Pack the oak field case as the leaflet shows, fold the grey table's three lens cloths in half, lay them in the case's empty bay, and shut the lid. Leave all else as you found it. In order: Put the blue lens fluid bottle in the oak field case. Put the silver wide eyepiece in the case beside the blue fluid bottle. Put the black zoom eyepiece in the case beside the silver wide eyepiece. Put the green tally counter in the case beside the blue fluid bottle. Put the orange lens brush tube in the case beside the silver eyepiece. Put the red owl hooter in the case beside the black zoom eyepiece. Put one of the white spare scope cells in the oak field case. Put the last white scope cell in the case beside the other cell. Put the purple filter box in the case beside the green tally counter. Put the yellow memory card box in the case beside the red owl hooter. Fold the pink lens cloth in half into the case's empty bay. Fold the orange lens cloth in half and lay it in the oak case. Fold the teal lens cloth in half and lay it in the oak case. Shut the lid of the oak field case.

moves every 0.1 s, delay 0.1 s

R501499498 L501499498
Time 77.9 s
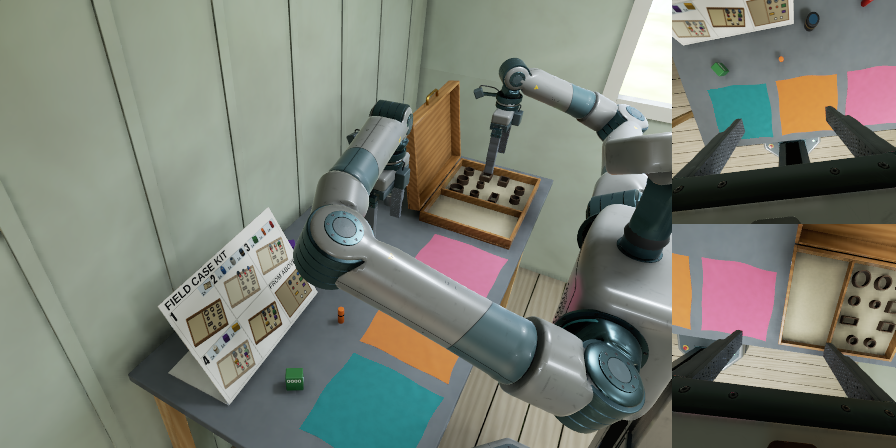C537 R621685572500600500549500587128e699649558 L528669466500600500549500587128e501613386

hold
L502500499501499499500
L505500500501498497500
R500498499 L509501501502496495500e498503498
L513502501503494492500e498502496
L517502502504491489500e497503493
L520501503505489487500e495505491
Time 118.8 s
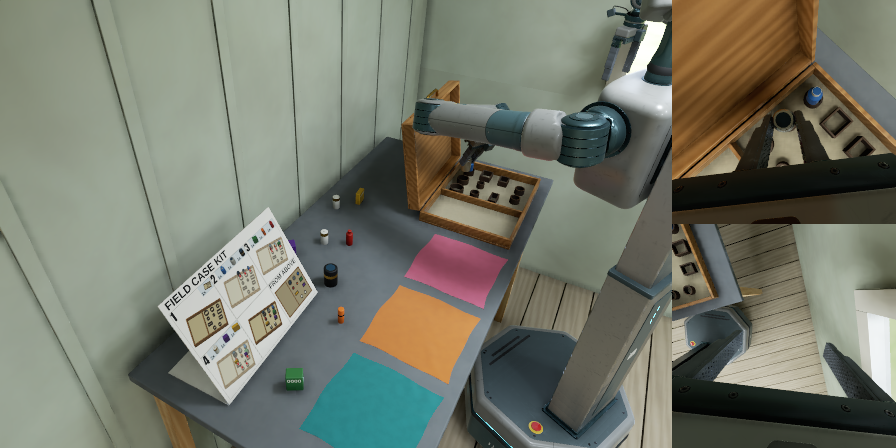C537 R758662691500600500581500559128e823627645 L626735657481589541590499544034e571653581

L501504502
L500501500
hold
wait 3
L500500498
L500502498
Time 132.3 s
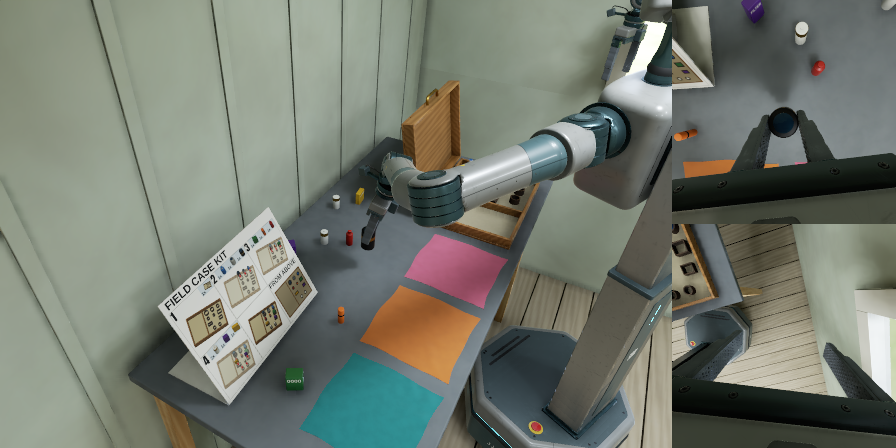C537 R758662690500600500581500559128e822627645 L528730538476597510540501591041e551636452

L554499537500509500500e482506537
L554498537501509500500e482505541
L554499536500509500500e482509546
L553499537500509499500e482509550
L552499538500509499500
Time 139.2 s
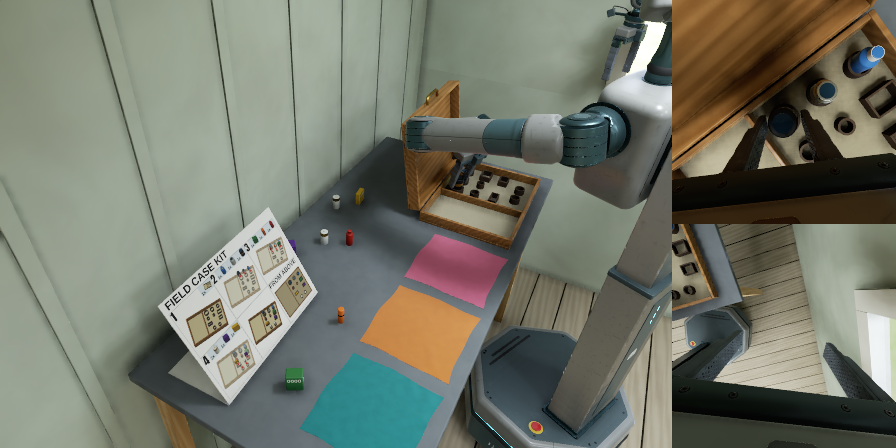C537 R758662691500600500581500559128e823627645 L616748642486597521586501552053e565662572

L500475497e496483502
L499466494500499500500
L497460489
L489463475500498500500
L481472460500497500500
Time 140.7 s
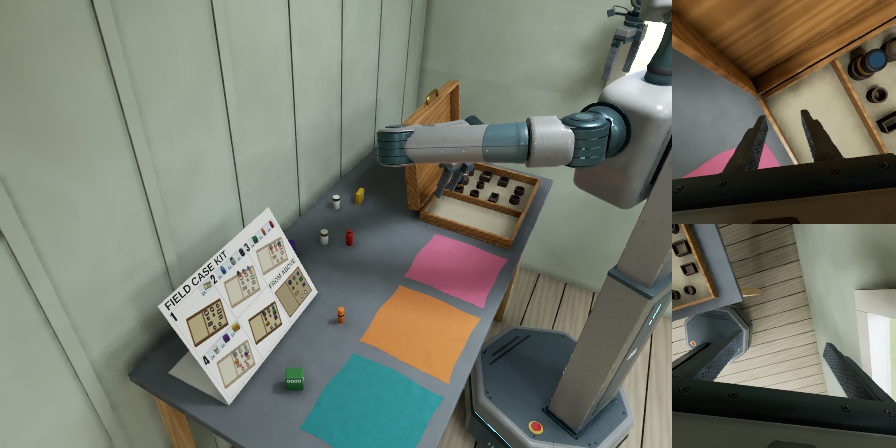C537 R758662691500600500581500559128e823627645 L592730596484597520578500563053e541649530

L468499442500494500500e492492426
L468499442500494499500e497490424
L467499442499493499500
L466499442499493499500
L466499443499493500500
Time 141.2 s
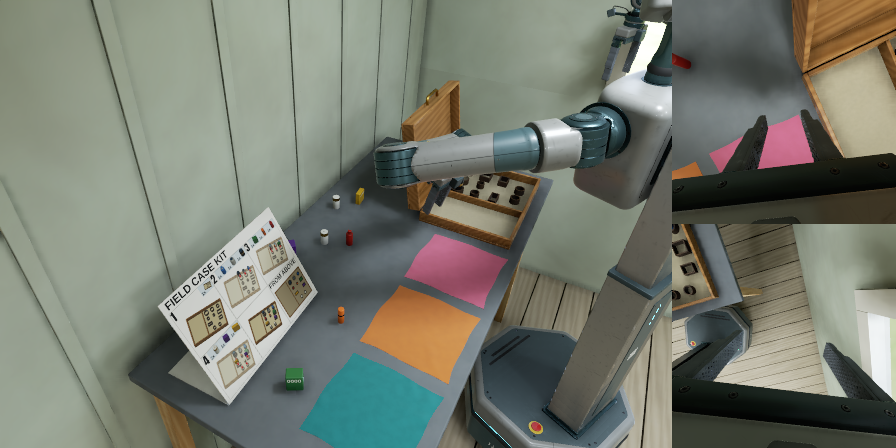C537 R758662690500600500581500559128e823627645 L578730572483597519573499569053e538645499

L466499443499492500500
L465499444499492500500
L464499444500491499500
L464500444500491499500
L464500443499491499500
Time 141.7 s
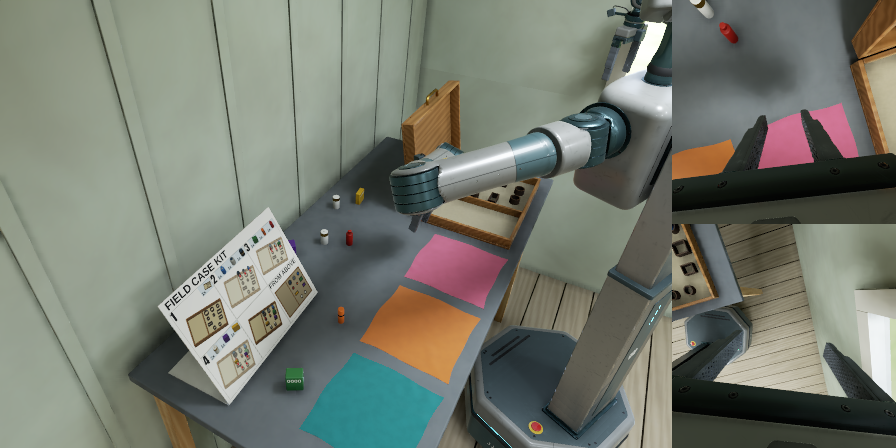C537 R758662690500600500581500559128e822627645 L564730550482597516564499577053e544640466

L465500444499491499500
L464499444499491500500
L464499445500491500500
Re499498501 L464499444499491500500e536490454
L465499443499491499500
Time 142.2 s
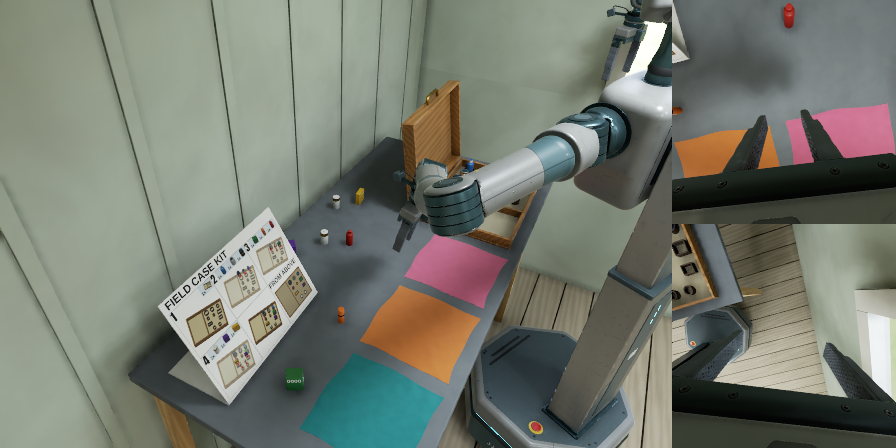C537 R758662690500600500581500559128e822627645 L549730527481597513554499584053e558634441

L465499444499491499500
L465500444499491499500
L465500444499491500500
L464499444500491500500e527494477
L465499444500491500500e525496480
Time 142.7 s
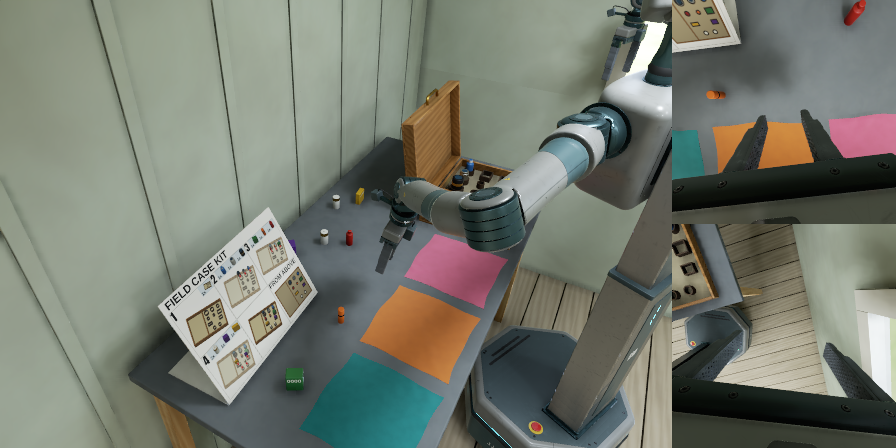C537 R758662690500600500581500559128e822626645 L534730504481598509543499590053e572630426

L465499444500491500500e522498483
L465499444499491499500e517496487
L464499445499491499500e512497491
L464500445499491499500e510498493
L464501445499491500500
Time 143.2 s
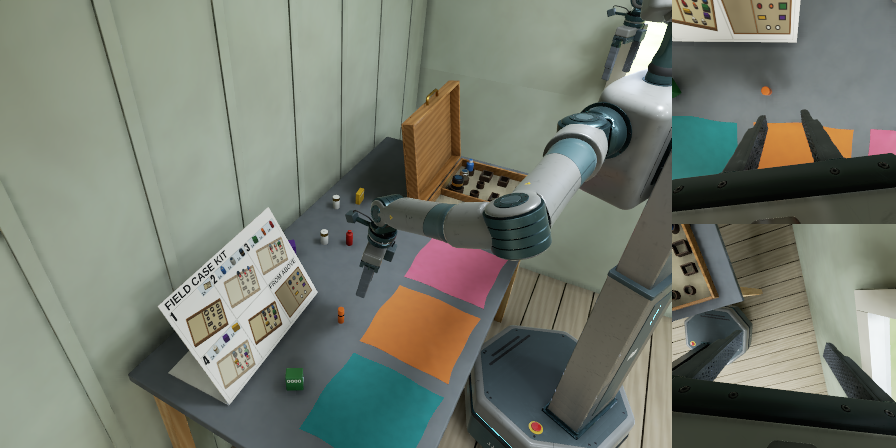C537 R758662690500600500581500559128e822626645 L519730482482598507531499595053e581628419

L463501445499490500500
L463501445499490500500
L462502446499490500500e495504503
L462503446499490500500e492507505
L461503447500489500500e490507507
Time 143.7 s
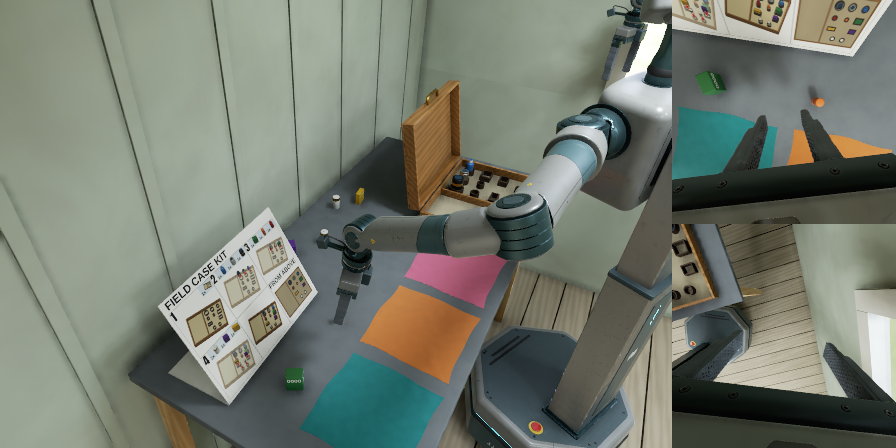C537 R758662690500600500581500559128e822627646 L503731459482598504518500598053e581628418

L462504448500489500500e486508510
L463504450499489500500e482509513
L466506453499490500500
L469509459499492500500
L474514465499494501500
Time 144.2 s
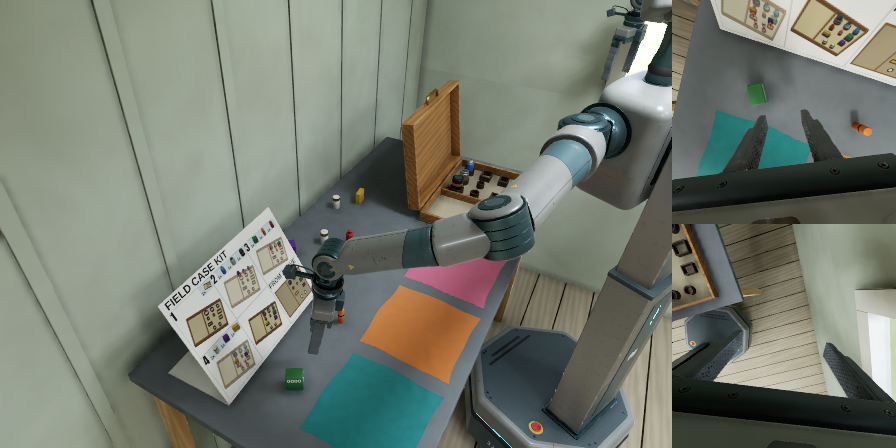C537 R758662690500600500581500559128e822626645 L487733439483599501503499600053e576632422

L479517472499496501500
L484517479499497501500
L489516484
L493512490
L496508493
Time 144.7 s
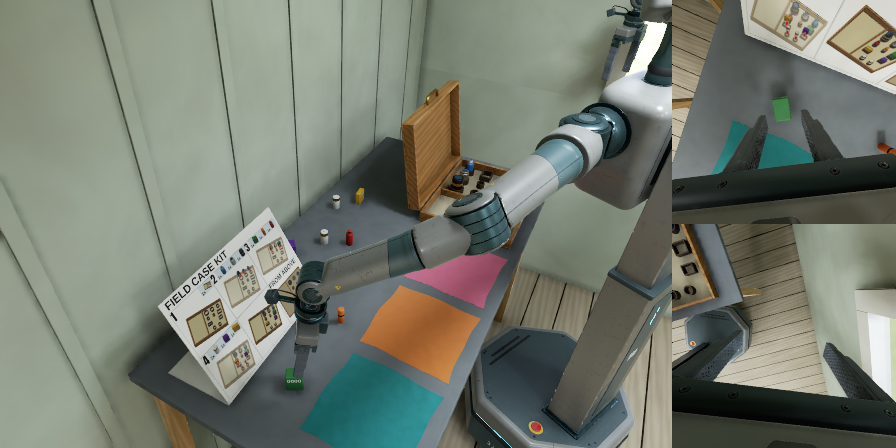C537 R758662690500600500581500559128e822626645 L479740429483599500498500600053e567635430

L498504496
hold
hold
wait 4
L502499501
hold
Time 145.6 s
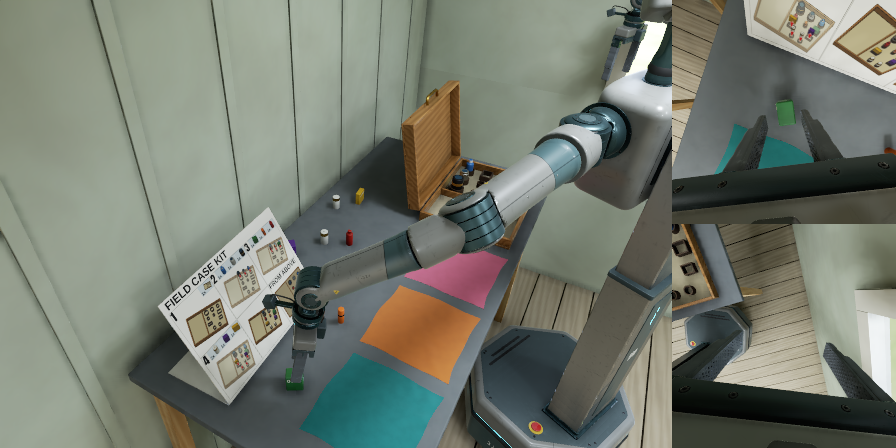C537 R758662690500600500581500559128e822626645 L478742428483599499497500600053e565636432

hold
hold
L501500499
L500503500
L500507500
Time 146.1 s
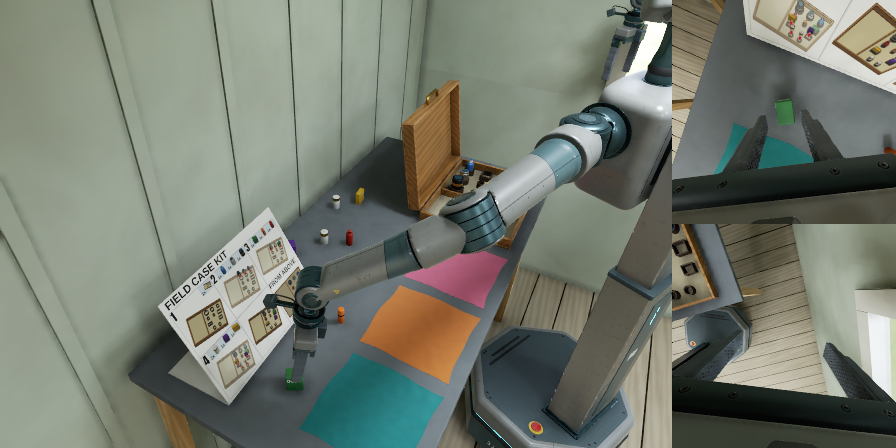C537 R758662690500600500581500559128e822626645 L479742428483599499497500600053e565636432

L499510501500500500497
L498514501
L497516501
L497516501
L498515500
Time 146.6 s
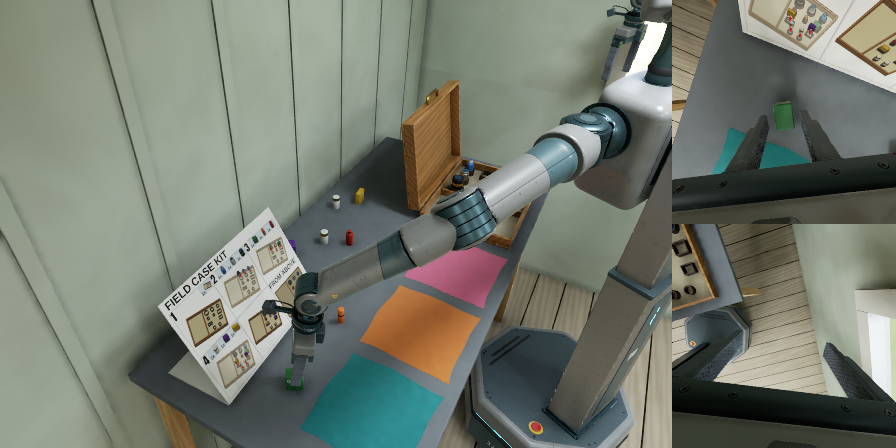C537 R758662690500600500581500559128e822626645 L478747429483599500497500600050e562637436

L499511500
L499507500
L500503499
hold
hold
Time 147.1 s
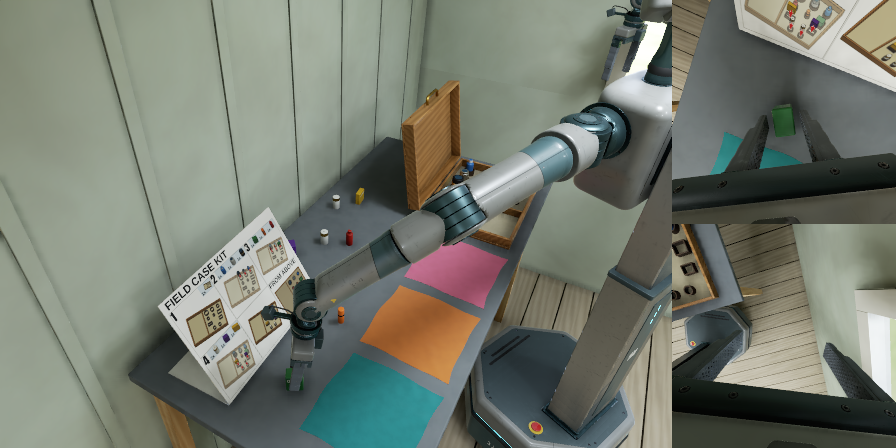C537 R758662690500600500581500559128e822626645 L477752429483599499497500600050e558639441

L501499499500500500496
hold
L501499500500500500496
hold
L501499500500500500496
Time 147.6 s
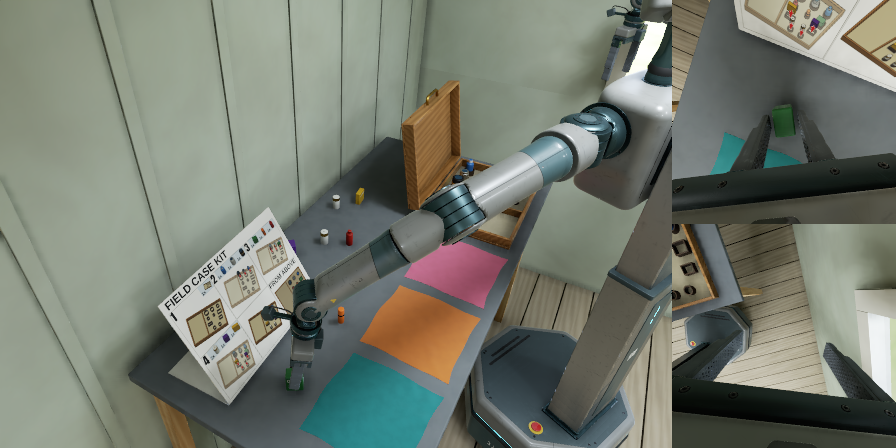C537 R758662690500600500581500559128e822626645 L477752429483599499497500600042e558639441

hold
L501499499500500501496
hold
L501498499500500500496
L501498500
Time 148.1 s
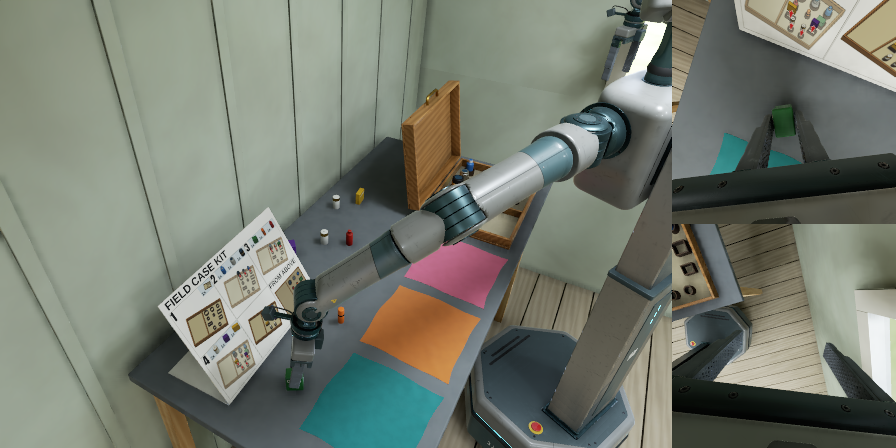C537 R758662690500600500581500559128e822626645 L477752429482598499497500600030e558639441

L501499500500500500496
L501499500
L501499500500500500496
hold
hold
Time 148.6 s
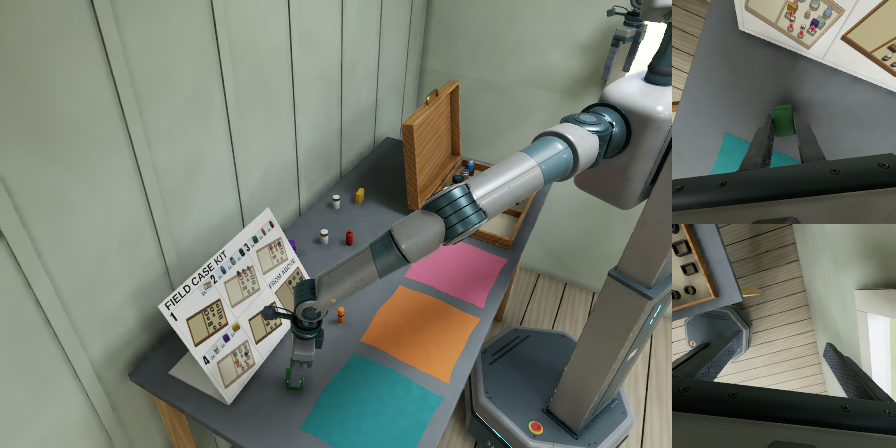C537 R758662690500600500581500559128e822626645 L477752429483598499497500600029e558639441

hold
L502495500501500500505
L502490500
L503481500
L504472501
L506461503500501501500
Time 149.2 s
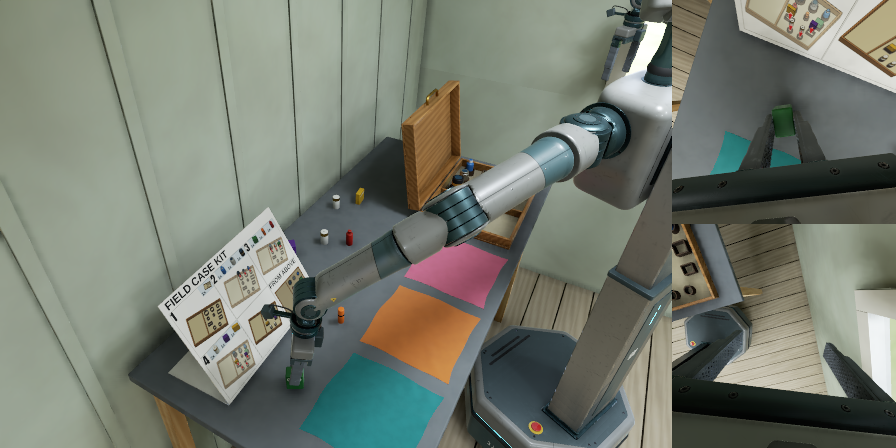C537 R758662690500600500581500559128e822626645 L477750429483599500498500600029e560638439

L510454508500503501500
L519455521500506501500
L528461534500509500500
L536473547500512500500
L540485554500514500500
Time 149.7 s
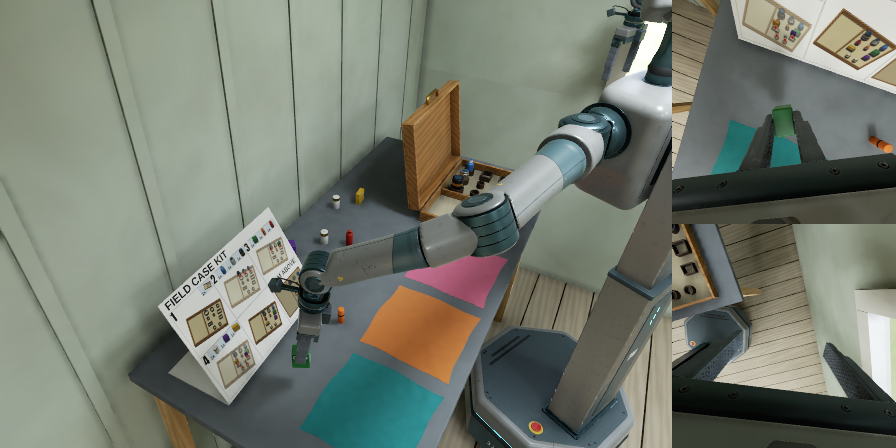C537 R758662690500600500581500559128e822626645 L481735433482598500501500600029e572633426

L543493558501514500500
L544498559501515499500
L545499559501515499500
L545499559501515499500
L545499559501515499500e503496498
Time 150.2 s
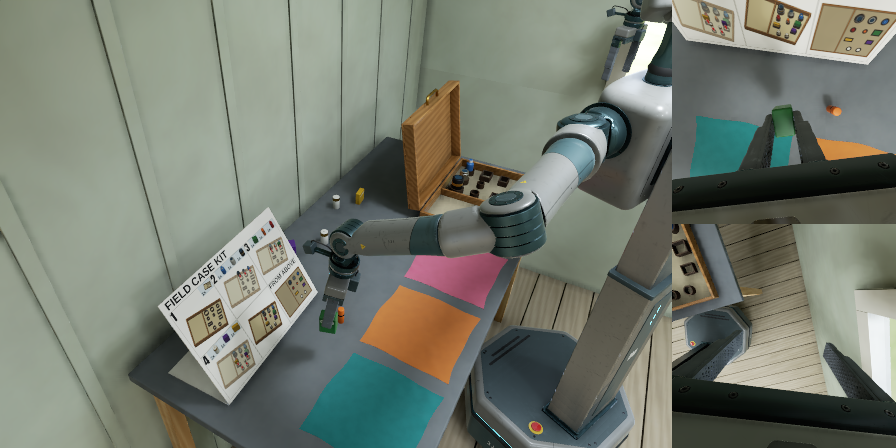C537 R758662690500600500581500559128e822626645 L499730457482598503523501597029e579627420

L544499559501515499500e499498501
L544500559501515499500e496501503
L544500559501515499500e491502507
L543500560501515499500e488504509
L543499560500514499500e483505513
